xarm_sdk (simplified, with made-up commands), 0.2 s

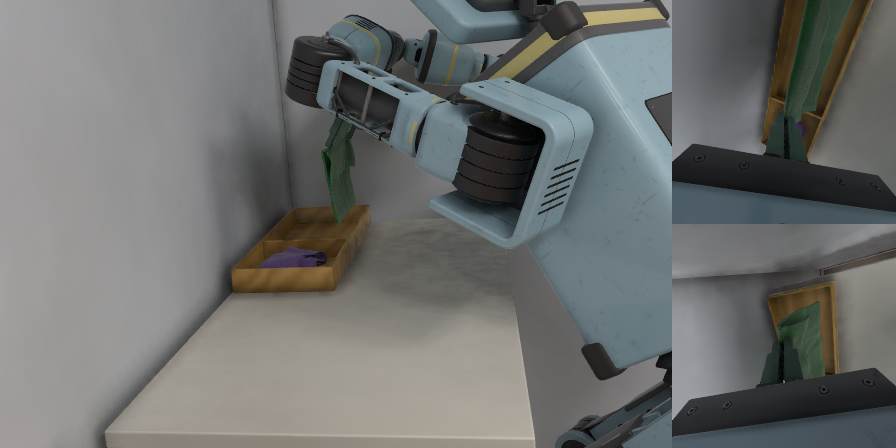R 704 -165 1008, 43 27 -86, -73 -46 -51, 4. L 593 4 1012, 44 26 -86, -73 -45 -51, 3. Base. Camera -425 1089 1206, 67 -70 -24, -74 -67 -8
right.set_servo_cartesian([704.4, -165.4, 1007.7, -149.4, 0.0, -57.6])
right.set_gripper_position(29)
left.set_servo_cartesian([593.0, 4.3, 1012.1, -149.1, -0.3, -58.8])
left.set_gripper_position(25)
base.move(0.0, 0.0, 0.0)

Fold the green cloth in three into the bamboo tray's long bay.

right.set_servo_cartesian([704.7, -165.7, 1008.0, -149.3, -0.1, -57.7])
right.set_gripper_position(13)
left.set_servo_cartesian([592.9, 4.5, 1012.1, -149.1, -0.2, -58.8])
left.set_gripper_position(20)
base.move(-0.2, 0.1, 0.0)
